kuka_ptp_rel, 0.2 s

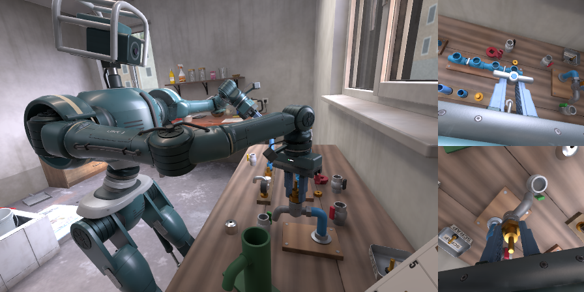R joints 82 0 -75 46 -106 96 166, 585 -18 926, -1 -1 -100, -85 53 0, 27. L joints 77 68 -62 132 -123 85 62, 476 265 1063, 71 3 -71, 4 -100 0, 16. Torso joints 373. Base. Camera 579 -536 1222, -35 89 -28, 94 34 -9

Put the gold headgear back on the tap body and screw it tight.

R: PTP_REL {A1 0.06, A2 -0.25, A3 -0.08, A4 -0.26, A5 -0.04, A6 0.03, A7 0.06}
R: GRIP(40.2)
L: GRIP(0.0)
